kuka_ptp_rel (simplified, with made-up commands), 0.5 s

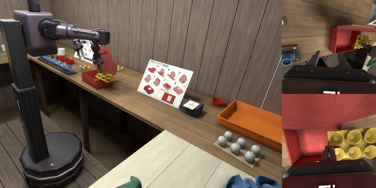R joints 83 31 -99 100 -75 -18 158, 478 -95 143, 18 0 -98, 0 -100 0, 3. L joints 78 65 -87 101 -65 18 128, 471 214 200, 0 -50 -87, 1 -87 50, 60. Torso joints 819. Base. Camera -384 -1446 698, 65 62 -44, 71 -70 6

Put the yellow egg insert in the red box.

R: PTP_REL {A1 -2.87, A2 -23.27, A3 1.47, A4 -18.02, A5 -2.32, A6 -0.78, A7 5.67}
R: GRIP(0.0)
L: PTP_REL {A1 0.04, A2 -0.06, A3 0.02, A4 0.08, A5 -0.04, A6 -0.07, A7 0.14}
